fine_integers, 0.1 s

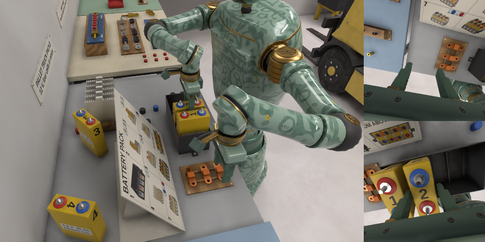R 371 111 161, -1 0 -100, -17 -98 0, 51. L 438 462 229, 1 -1 -100, -17 -98 0, 51. Base. Camera 700 792 772, -30 -67 -68, -92 40 1
37122,11073,16097,-31271,2742,92,5076,43826,46173,22882,31252,-2726,91,5088,0,0,0

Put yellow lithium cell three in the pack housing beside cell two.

37101,11083,20182,-31271,2740,72,5075,43802,46183,26942,31264,-2719,112,5088,7,2,-2
